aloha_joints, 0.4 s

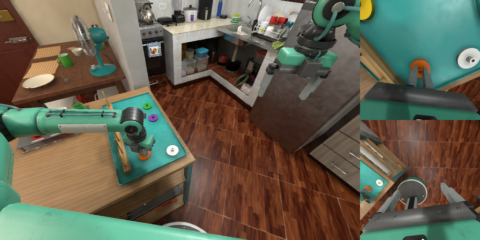R joints 115 51 -92 108 -70 101 -121, 521 -249 325, 0 0 -100, 0 -100 0, 110. L joints 77 53 -95 127 74 -83 68, 436 210 25, 0 1 -100, -12 -99 -1, 14. Torso joints 565. Base. Camera 134 10 577, 68 9 -72, 13 -99 0
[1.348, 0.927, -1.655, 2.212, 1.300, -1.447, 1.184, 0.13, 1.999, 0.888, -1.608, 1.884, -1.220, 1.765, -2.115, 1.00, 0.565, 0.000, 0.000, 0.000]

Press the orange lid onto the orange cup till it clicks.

[1.409, 0.934, -1.652, 2.231, 1.359, -1.472, 1.190, 0.00, 1.999, 0.889, -1.608, 1.886, -1.220, 1.765, -2.115, 1.00, 0.566, 0.000, 0.000, 0.000]
